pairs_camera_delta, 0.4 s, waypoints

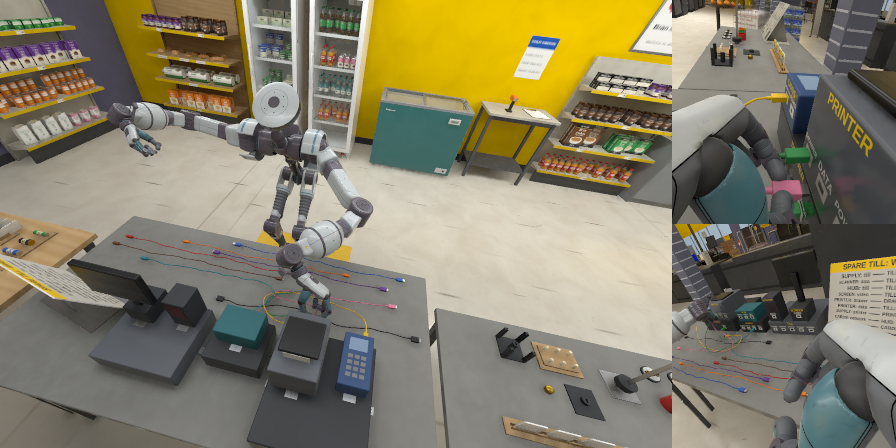R -884 -358 1284, 70 49 51, 6 68 -73, 8, tips 24 38 133, 26 78 136, 9 55 93. L -79 351 948, -8 100 5, -99 -9 6, 3, tips 24 -41 134, 27 -72 136, 9 -56 79. Base. Camera 1013, 9 -74 -67

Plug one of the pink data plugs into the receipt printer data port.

R: position x=+0 y=+0 z=+0 grip=+1 thumb thumb_x=+0 thumb_y=+0 thumb_z=+0 index index_x=+0 index_y=+0 index_z=+0 middle middle_x=+0 middle_y=+0 middle_z=+0 | L: position x=+0 y=+0 z=+0 rotation rx=+0.0 ry=-0.7 rz=+0.1 grip=-3 thumb thumb_x=+3 thumb_y=-26 thumb_z=-15 index index_x=+6 index_y=+24 index_z=-16 middle middle_x=+0 middle_y=+0 middle_z=+0 | base forward=+0 left=+0 turn_left=+0.0
